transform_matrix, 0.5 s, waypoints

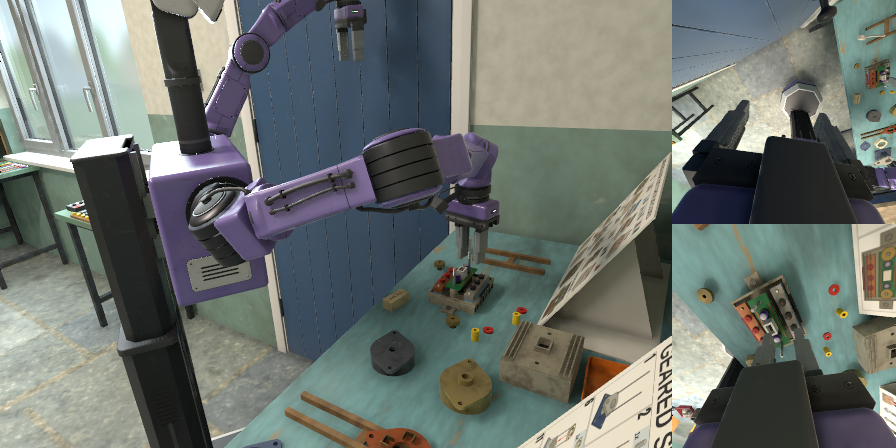R 547 -211 109, 0 -1 -100, 35 -94 1, 30. L 508 300 503, 0 0 -100, 0 -100 0, 94. Base. Camera 25 -925 543, 29 88 -37, 94 -34 -8
right matrix: 0.938 0.347 0.004 0.547 0.347 -0.938 -0.006 -0.211 0.002 0.007 -1.000 0.109; gripper: 0.030
left matrix: 1.000 0.000 0.001 0.508 0.000 -1.000 0.000 0.300 0.001 0.000 -1.000 0.503; gripper: 0.094
base: 0.000 0.000 0.000

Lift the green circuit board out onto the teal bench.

right matrix: 0.824 0.567 0.000 0.542 0.567 -0.824 0.003 -0.189 0.001 -0.002 -1.000 0.108
left matrix: 1.000 0.000 0.001 0.508 0.000 -1.000 0.001 0.300 0.001 -0.001 -1.000 0.503
